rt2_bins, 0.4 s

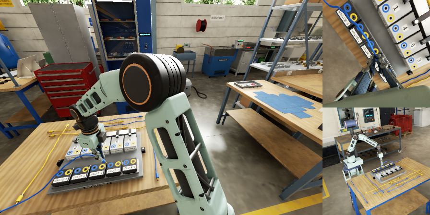R 427 335 139, 2 6 -100, 95 -30 0, 9. Base. Head -12 33. Camera 7 117 670, 82 -17 -55, -20 -98 0

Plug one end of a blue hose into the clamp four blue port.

0 190 143 141 209 102 92 255 128 128 128 128 128
